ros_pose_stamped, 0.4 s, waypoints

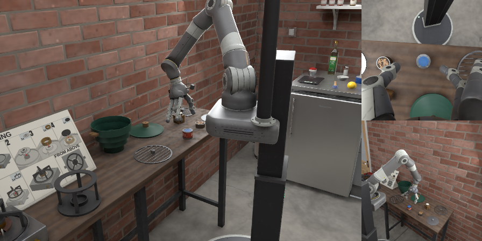R 386 -258 132, -32 8 -94, 25 97 0, 100, tips 0 -67 176, 30 124 158, 0 57 178, -30 124 158. Camera -157 1295 762, 32 -87 -37, -94 -34 -2
pose: {position: {x: 0.3858, y: -0.2576, z: 0.1322}, orientation: {x: -0.124, y: -0.978, z: -0.022, w: 0.165}}
gripper: {position: 0.1005}
thumb: {thumb_x: 0.0000, thumb_y: -0.0667, thumb_z: 0.1763}
index: {index_x: 0.0303, index_y: 0.1237, index_z: 0.1579}
middle: {middle_x: 0.0000, middle_y: 0.0571, middle_z: 0.1781}
ring: {ring_x: -0.0303, ring_y: 0.1237, ring_z: 0.1580}

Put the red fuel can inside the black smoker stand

pose: {position: {x: 0.3886, y: -0.2506, z: 0.0773}, orientation: {x: -0.129, y: -0.976, z: -0.025, w: 0.172}}
gripper: {position: 0.0795}
thumb: {thumb_x: 0.0000, thumb_y: -0.0588, thumb_z: 0.1758}
index: {index_x: 0.0303, index_y: 0.1238, index_z: 0.1581}
middle: {middle_x: 0.0000, middle_y: 0.0476, middle_z: 0.1775}
ring: {ring_x: -0.0303, ring_y: 0.1238, ring_z: 0.1581}
